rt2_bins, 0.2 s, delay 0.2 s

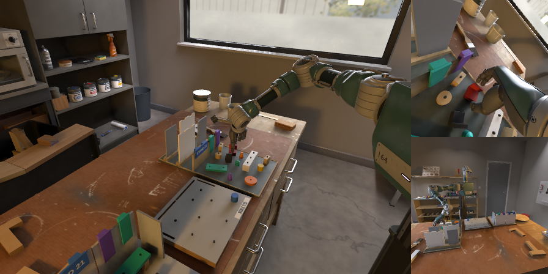R 385 -540 59, 0 0 -100, -17 -99 0, 51, tips 15 14 124, 24 80 126, 7 80 125, -10 40 66, -22 39 59. Base. Camera 536 458 656, -2 -87 -49, -100 0 2

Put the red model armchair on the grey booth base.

0 128 128 123 128 128 128 121 128 128 128 128 128 128 128 128 128 128 128 128 128 128 128 128 128 128
